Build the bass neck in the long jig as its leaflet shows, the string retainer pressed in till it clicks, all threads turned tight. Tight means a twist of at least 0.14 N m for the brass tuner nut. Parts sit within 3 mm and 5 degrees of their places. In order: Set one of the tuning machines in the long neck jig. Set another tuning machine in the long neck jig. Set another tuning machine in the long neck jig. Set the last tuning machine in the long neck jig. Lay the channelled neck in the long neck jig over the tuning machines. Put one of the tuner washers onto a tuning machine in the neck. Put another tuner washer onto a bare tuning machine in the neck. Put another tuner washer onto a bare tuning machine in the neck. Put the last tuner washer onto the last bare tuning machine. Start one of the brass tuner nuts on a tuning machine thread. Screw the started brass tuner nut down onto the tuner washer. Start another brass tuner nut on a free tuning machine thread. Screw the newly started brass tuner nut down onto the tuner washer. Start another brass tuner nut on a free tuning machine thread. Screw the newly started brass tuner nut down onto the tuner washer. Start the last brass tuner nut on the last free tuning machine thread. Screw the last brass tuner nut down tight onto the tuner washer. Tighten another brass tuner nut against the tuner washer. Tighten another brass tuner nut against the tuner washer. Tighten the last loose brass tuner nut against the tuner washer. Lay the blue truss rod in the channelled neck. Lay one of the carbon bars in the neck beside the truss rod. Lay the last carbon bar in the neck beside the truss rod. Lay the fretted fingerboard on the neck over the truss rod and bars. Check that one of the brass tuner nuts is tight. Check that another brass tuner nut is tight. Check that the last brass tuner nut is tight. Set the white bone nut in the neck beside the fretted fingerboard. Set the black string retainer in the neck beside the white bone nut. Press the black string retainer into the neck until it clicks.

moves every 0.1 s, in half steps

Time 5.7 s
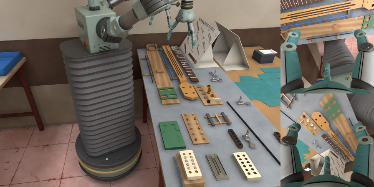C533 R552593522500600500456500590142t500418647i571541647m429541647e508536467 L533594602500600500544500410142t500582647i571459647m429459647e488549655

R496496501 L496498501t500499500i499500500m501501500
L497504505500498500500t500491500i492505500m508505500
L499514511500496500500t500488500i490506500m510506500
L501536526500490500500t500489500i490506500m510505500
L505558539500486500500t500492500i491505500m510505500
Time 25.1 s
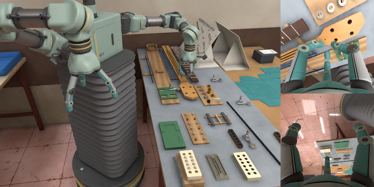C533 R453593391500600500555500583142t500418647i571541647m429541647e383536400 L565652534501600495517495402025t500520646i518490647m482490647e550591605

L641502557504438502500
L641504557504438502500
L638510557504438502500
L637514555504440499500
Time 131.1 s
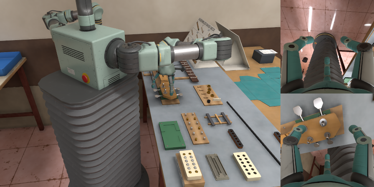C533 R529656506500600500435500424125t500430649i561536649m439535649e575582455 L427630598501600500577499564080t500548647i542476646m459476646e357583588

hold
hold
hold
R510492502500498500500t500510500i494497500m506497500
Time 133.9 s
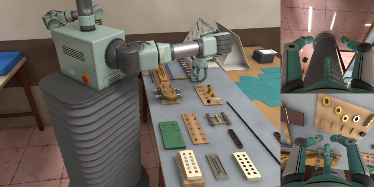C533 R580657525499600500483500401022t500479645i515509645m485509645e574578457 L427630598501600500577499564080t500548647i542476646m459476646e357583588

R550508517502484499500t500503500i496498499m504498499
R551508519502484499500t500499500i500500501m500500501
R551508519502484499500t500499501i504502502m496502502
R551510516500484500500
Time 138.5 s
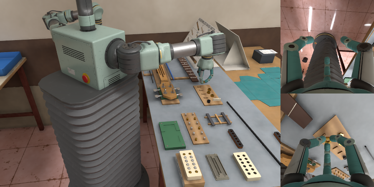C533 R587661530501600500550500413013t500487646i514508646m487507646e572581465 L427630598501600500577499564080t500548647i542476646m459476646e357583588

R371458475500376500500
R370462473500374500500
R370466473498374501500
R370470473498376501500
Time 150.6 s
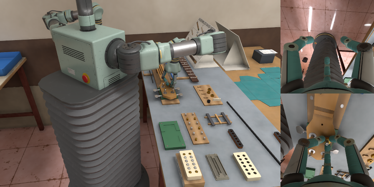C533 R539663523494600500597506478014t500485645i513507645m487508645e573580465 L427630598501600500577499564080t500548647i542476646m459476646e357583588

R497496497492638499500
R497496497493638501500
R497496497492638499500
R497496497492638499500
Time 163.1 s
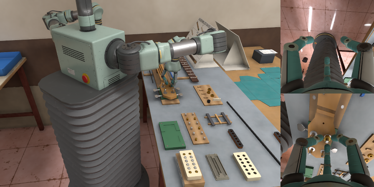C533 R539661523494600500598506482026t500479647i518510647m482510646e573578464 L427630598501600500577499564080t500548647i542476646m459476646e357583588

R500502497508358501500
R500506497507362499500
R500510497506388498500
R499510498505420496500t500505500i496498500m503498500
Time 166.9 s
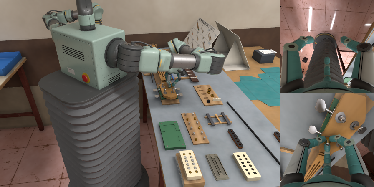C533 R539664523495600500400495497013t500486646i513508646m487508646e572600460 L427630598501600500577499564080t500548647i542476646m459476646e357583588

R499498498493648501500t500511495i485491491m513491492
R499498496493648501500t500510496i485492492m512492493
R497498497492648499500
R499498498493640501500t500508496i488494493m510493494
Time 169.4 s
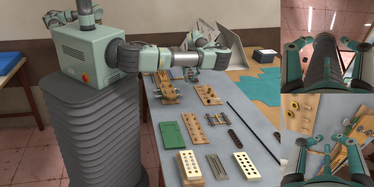C533 R567654523497600500400497498026t500479646i518511647m482510647e575591453 L427630598501600500577499564080t500548647i542476646m459476646e357583588

R585512497503380497500
R585514497503380497500
R585516497503380497500
R587518498503380497500
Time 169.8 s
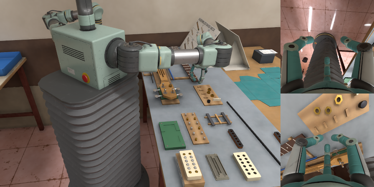C533 R580656523498600500419498441026t500479646i518511647m482510647e575588453 L427630598501600500577499564080t500548647i542476646m459476646e357583588

R584522498502382496500
R577528499502392496500
R565530498502406496500
R546532497500436497500
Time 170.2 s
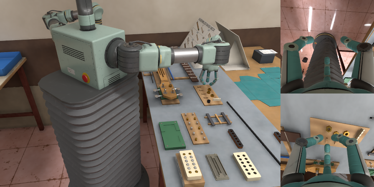C533 R595661523500600500480500402026t500479646i518511647m482510647e575588457 L427630598501600500577499564080t500548647i542476646m459476646e357583588

R524530497500462497500
R507520496500484500500
R502510496
R500500497
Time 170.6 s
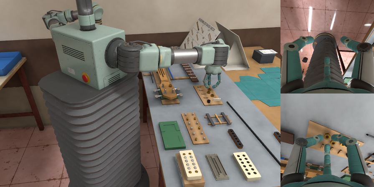C533 R599666523500600500497500400026t500479646i518511647m482510647e574590458 L427630598501600500577499564080t500548647i542476646m459476646e357583588

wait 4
R499496498
hold
hold
R496508498502502499500
R496520498502504499500
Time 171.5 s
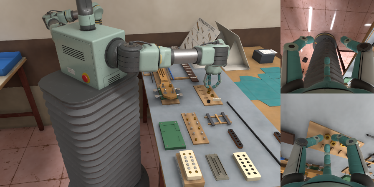C533 R598666523500600500496500400026t500479646i518511647m482510647e574590458 L427630598501600500577499564080t500548647i542476646m459476646e357583588

R497530497
R500530497
R499520498
hold
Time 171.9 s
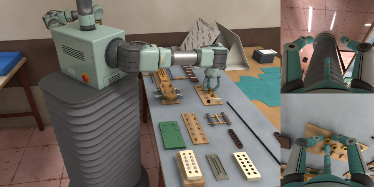C533 R599671523501600501495501400026t500479646i518511647m482511647e574593459 L427630598501600500577499564080t500548647i542476646m459476646e357583588

hold
Rt500504500i496497500m504497500
Rt500505500i495497500m504497500
Rt500505500i495497500m504497500
Rt500505500i495497500m505497500
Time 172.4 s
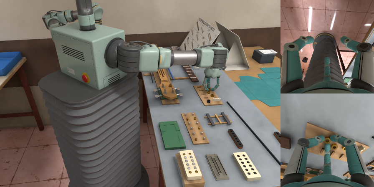C533 R598671523501600501495501400018t500483647i515509647m486509647e574593459 L427630598501600500577499564080t500548647i542476646m459476646e357583588

Rt500501500i498499499m502499499
Rt500505497i492495495m508495495
Rt500510494i486492491m514492491
Rt500513493i483490490m516491490
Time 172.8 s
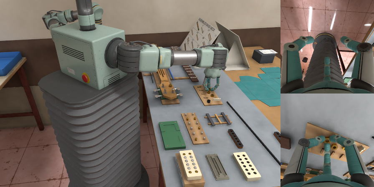C533 R598671523501600500495501400014t500485646i513508646m487507646e574593459 L427630598501600500577499564080t500548647i542476646m459476646e357583588

Rt500512494i484491491
Ri485491491
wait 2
R500488497
R497478497500496500500
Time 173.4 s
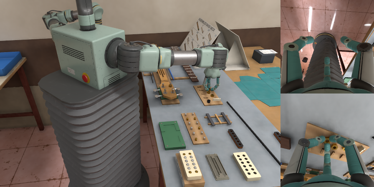C533 R598671523501600501495501400014t500485646i513507646m487507646e574593459 L427630598501600500577499564080t500548647i542476646m459476646e357583588

R483464493500484500500
R465456488500464500500
R440452478500436500500
R420452472500412500500
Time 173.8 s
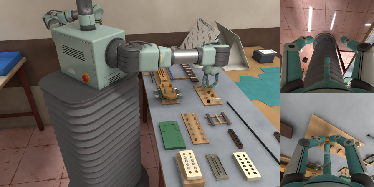C533 R594665522501600501513501401014t500485646i513507646m487507646e575589455 L427630598501600500577500564080t500548647i542476646m459476646e357583588

R401456467500396500500
R396458467500388500500
R393464464498386501500
R395466465498386501500
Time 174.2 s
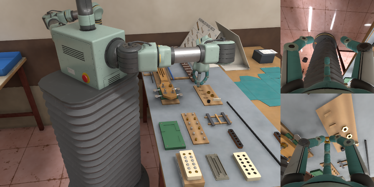C533 R577658517501600501569500428014t500485646i513507646m487507646e576582447 L427630598501600500577499564080t500548647i542476646m459476646e357583588

R395470465497386500500
R395472465500386500500
R395476465500384500500
R395482465498386501500
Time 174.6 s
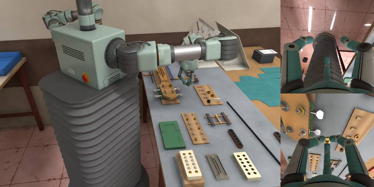C533 R559654511501600501599499488014t500485646i513507646m487507646e576577444 L427630598501600500577500564080t500548647i542476646m459476646e357583588

R404488467497396500500
R418496474497412500500
R443506481498438501500
R465514488500462503500
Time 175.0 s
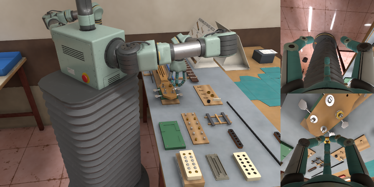C533 R544653506501600500591499542014t500485646i513507646m487507646e576574447 L427630598501600500577499564080t500548647i542476646m459476646e357583588

R485514492
hold
R497500497500500500500
hold
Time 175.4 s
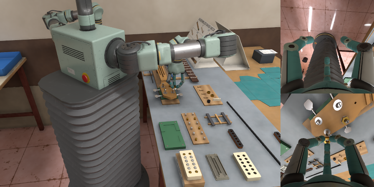C533 R542655506500600500587500549014t500485646i513507646m487507646e576575447 L427630598501600500577499564080t500548647i542476646m459476646e357583588

hold
R493502501500504500500
R488506505500508500500
R486510505500510500500
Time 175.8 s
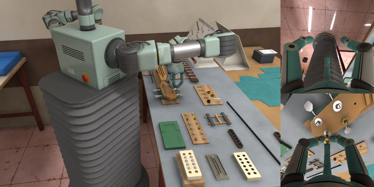C533 R541655506500600500588500547014t500485646i513507646m487507646e576576449 L427630598501600500577499564080t500548647i542476646m459476646e357583588

R490512504
R496514501
R499516498
R500520497
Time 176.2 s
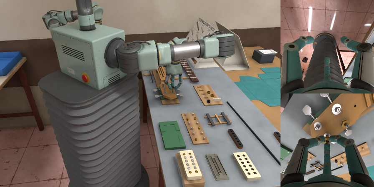C533 R540658507500600500590500544014t500485646i513507646m487507646e576577450 L427630598501600500577499564080t500548647i542476646m459476646e357583588

R499524496
R500524497i486490491m515493492
R499520498
hold
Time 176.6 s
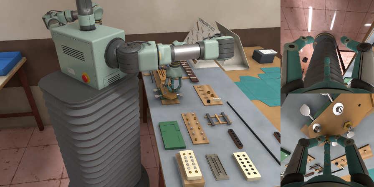C533 R540662507500600500590500544014t500485646i513507646m487507646e576580451 L427630598501600500577499564080t500548647i542476646m459476646e357583588

R499504498
hold
hold
R500500497500514503500t500515492i482489488m519490488
R500502497500532506500t500516492i481488488m520489488
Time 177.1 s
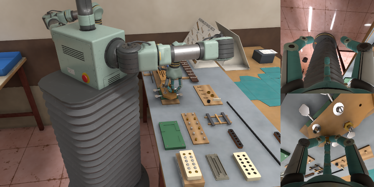C533 R540663507500600500590500543013t500485646i513507646m488508646e576581451 L427630598501600500577499564080t500548647i542476646m459476646e357583588

R502502499499574508500
R502502499497610508500i480488488
R502502499495638507500
R500502497494646502500
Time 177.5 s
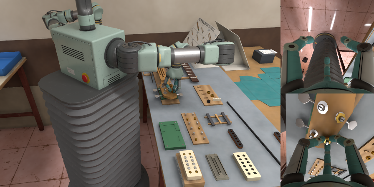C533 R540663507495600500599505491013t500485646i513507646m488508646e576585448 L427630598501600500577499564080t500548647i542476646m459476646e357583588

R500502497493648501500e499532493
R500502497493650501500
R500502497493650501500
R500502497493650501500
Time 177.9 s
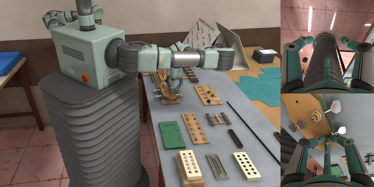C533 R540663507495600500557503418013t500486646i513507646m488508646e576590446 L427630598501600500577499564080t500548647i542476646m459476646e357583588

R500502497492650499500t500515492i481489488m519488488
R500502497492650499500
R500502497492650499500
R500502497492650499500
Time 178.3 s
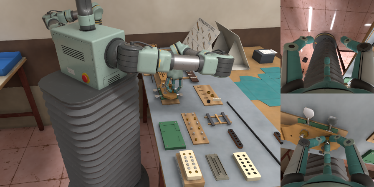C533 R540663507495600500474499403013t500486646i513507646m487508646e575596445 L427630598501600500577499564080t500548647i542476646m459476646e357583588

R500502497493650501500
R500502497493650501500
R500502497493650501500
R500502497492650499500
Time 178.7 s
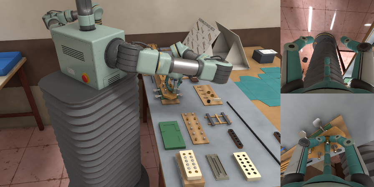C533 R540663507495600500409495458013t500486646i513507646m487508646e574603444 L427630598501600500577499564080t500548647i542476646m459476646e357583588

R499502498492650499500
R499502498492650499500
R499502498493650501500
R499502496493650501500
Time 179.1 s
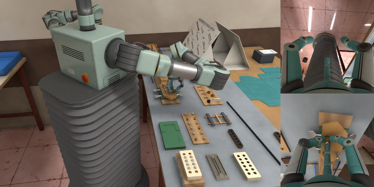C533 R540663507495600500410496543013t500486646i513507646m488508646e573610443 L427630598501600500577499564080t500548647i542476646m459476646e357583588

R499502496493650501500
R499502496492642499500t500512494i484492491m515491491
R499502498494600500500t500504498i494497497m505497497
R499500498497554500500t500499500i501500500m499500500
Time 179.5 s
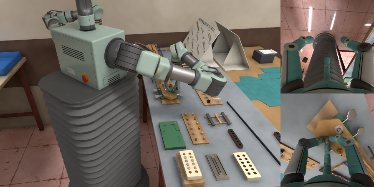C533 R540663507495600500462498593013t500486646i513507646m488508646e570616443 L427630598501600500577499564080t500548647i542476646m459476646e357583588

Rt500498500i502501500m498501500
Rt500497500i503502500m497501500
Rm498501500
hold
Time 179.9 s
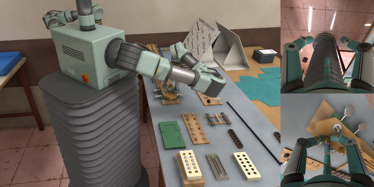C533 R540663507495600500476499597021t500482646i517509646m484509646e570617443 L427630598501600500577499564080t500548647i542476646m459476646e357583588

Rt500499500i501501500m498501500
R500496497500498500500t500498500i501501500
R500492497501484502500
R500486497501462502500t500499501m499501501
R500486497504424502500t500499501
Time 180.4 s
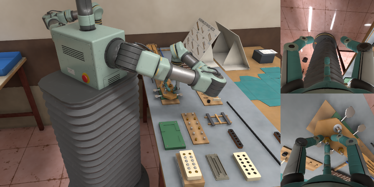C533 R540662507495600500468498595024t500480646i518510646m483510646e570616443 L427630598501600500577499564080t500548647i542476646m459476646e357583588

R500488497504390502500
R500492497507368502500
R500494497508360501500
R500496497508358501500
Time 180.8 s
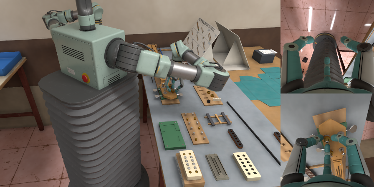C533 R540661507494600499421496561025t500479647i518510646m482511647e573609443 L427630598501600500577499564080t500548647i542476646m459476646e357583588

R500498497508358501500
R500498497508358501500
R500498497508358501500
R499498498508356501500
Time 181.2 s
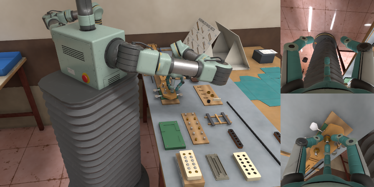C533 R540661507494600500405494471025t500479647i518510646m482511647e574603444 L427630598501600500577499564080t500548647i542476646m459476646e357583588

R499498498508356501500
R499498498508358501500
R500496497508358501500
R500496497508358501500
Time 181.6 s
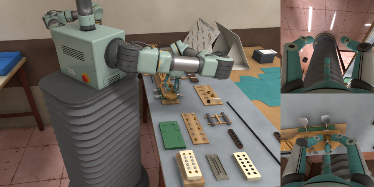C533 R540661507495600500449497414025t500479647i518510646m482511647e575597445 L427630598501600500577499564080t500548647i542476646m459476646e357583588

R500496497508356501500
R499498498508356501500
R499498498508358501500
R499498498508358501500
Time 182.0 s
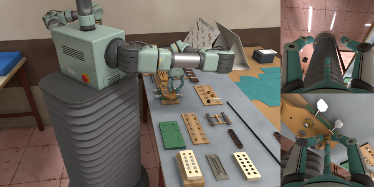C533 R540661507495600500541502409025t500479647i518510646m482511647e576591446 L427630598501600500577499564080t500548647i542476646m459476646e357583588

R500498497508358501500
R500498497508356501500
R500498497508356501500
R499498498508358501500
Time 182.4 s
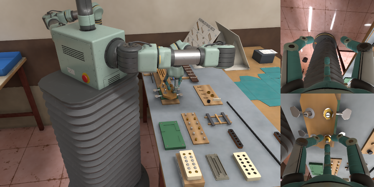C533 R540661507495600500595505470025t500479647i518510646m482511647e576586447 L427630598501600500577499564080t500548647i542476646m459476646e357583588

R499498498508358501500
R499500498508358501500
R500504497508362501500
R500508497506386498500
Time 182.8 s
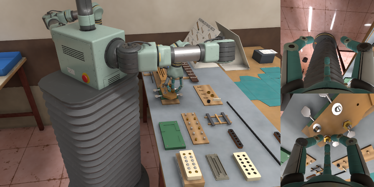C533 R540661507494600500586505550025t500479647i518510646m482511647e576581448 L427630598501600500577499564080t500548647i542476646m459476646e357583588

R499510498503418495500t500504500i497498500m504497500
R499506498502456496500t500505500i496498500m505497500
Rt500505500
R500500497500496500500t500503499i497499499m504498498
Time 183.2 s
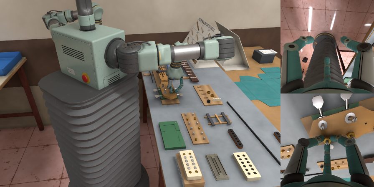C533 R540663507496600500563502578018t500483647i515509646m485509647e576580450 L427630598501600500577499564080t500548647i542476646m459476646e357583588

Rt500508496i490494495m511494494
Rt500511494i486492492m515491491
R499498498t500511495i486492492
hold
hold
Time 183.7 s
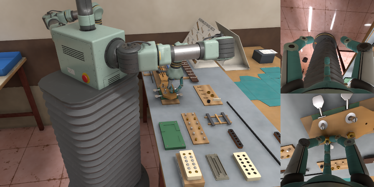C533 R540663507496600500562502578014t500485646i513508646m488508646e576580450 L427630598501600500577499564080t500548647i542476646m459476646e357583588

R500498497500512503500
R500498497498532504500e500504497
R500498497497570505500
R500498497494604502500
